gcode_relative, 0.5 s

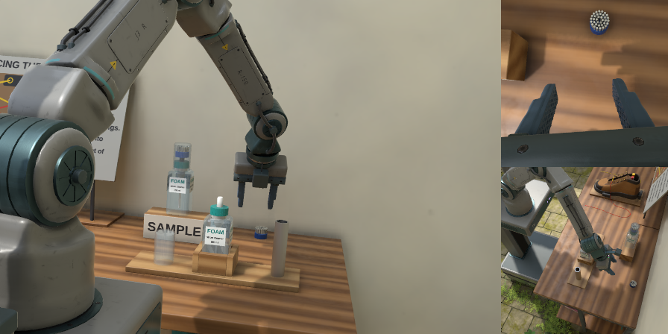R 674 -187 119, 46 9 -89, 18 -98 0, 56. Base. Camera -476 -312 396, 98 12 -17, 14 -99 8

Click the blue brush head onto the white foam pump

G91 G1 X59.5 Y-14.5 Z-42.9 A2.2 B-11.5 C-0.9 S56.3
